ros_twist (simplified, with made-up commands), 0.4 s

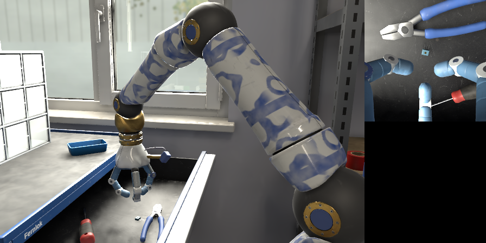R 142 -497 63, -3 4 -100, 97 24 -2, 30, tips 0 -26 134, 19 11 133, -19 11 133. Camera 472 234 440, -53 -82 -21, -84 55 1

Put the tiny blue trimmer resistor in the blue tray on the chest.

twist: {linear: {x: 0.001, y: 0.000, z: -0.092}, angular: {x: 0.02, y: 0.02, z: 0.02}}
gripper: {position: 0.028}
thumb: {thumb_x: 0.000, thumb_y: 0.010, thumb_z: -0.003}
index: {index_x: 0.000, index_y: 0.000, index_z: 0.000}
middle: {middle_x: 0.000, middle_y: 0.000, middle_z: 0.000}
